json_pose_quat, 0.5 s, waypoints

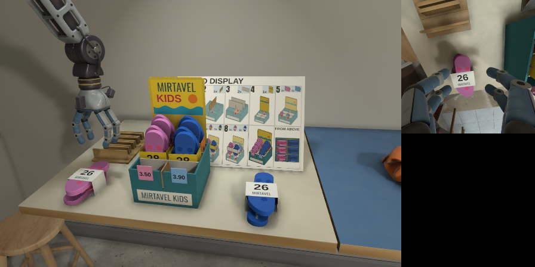R 613 304 139, -5 -9 -100, 81 -59 1, 68, tips 18 -42 147, 18 42 147, -18 41 147, -18 -42 147. Base. Camera 729 -498 475, 22 89 -41, 97 -25 -4
{"arm": {"position": [0.613, 0.304, 0.139], "rotation": [0.027, 0.890, 0.454, -0.041], "gripper": 0.068, "thumb": [0.018, -0.042, 0.147], "index": [0.018, 0.042, 0.147], "middle": [-0.018, 0.041, 0.147], "ring": [-0.018, -0.042, 0.147]}, "base": [0.000, 0.000, 0.000]}

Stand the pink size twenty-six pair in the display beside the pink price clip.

{"arm": {"position": [0.604, 0.318, 0.119], "rotation": [0.036, 0.888, 0.454, -0.073], "middle": [-0.018, 0.042, 0.147]}}
